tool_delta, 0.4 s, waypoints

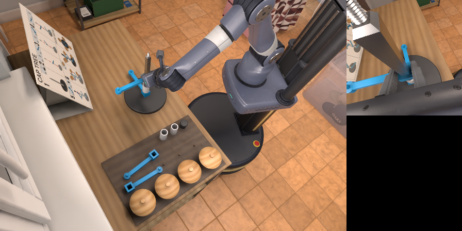R 3 842 658, -40 70 59, 82 -1 57, 29. Base. Camera 1005, 12 87 48, 99 -13 0

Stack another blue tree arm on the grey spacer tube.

R474500525499501500490 B500500500
